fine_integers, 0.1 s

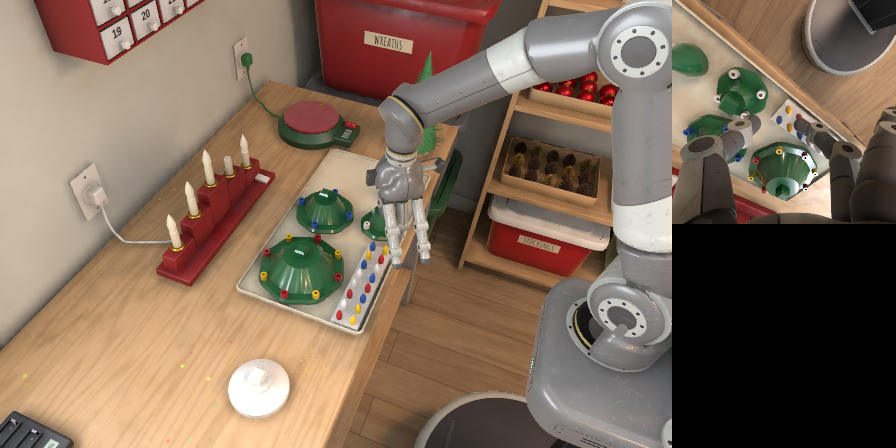R 498 -144 108, 0 0 -100, -61 79 0, 45, tips 0 -44 176, 30 124 158, 0 24 178, -30 124 158. Camera 322 626 896, 26 -65 -72, -92 -40 3
49752,-14380,10806,10111,-29710,-56,4476,0,-4413,17642,3034,12373,15794,0,2392,17824,-3035,12374,15792

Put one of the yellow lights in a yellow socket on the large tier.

49703,-13654,8896,11269,-29288,-55,3071,0,-3113,17642,3034,12477,15724,0,1992,17824,-3034,12477,15724
